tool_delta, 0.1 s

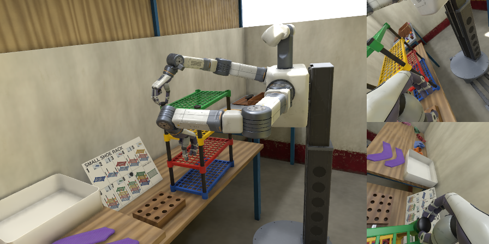R -140 327 1425, 0 100 0, -89 0 -46, 25, tips 14 25 124, 23 66 125, 6 65 125, -10 43 56, -22 41 51. L -21 488 1089, 0 100 0, -53 0 -85, 34, tips 15 -22 124, 24 -71 125, 6 -71 125, -10 -41 66, -21 -39 59. Base. Camera 848, -3 30 95, 100 10 0

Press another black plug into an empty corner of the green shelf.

R500501506500500500485t501516496i499492498m501493497r500499500l500500500 L500500500t500500500m500499500r500500500l500500500 B500500500
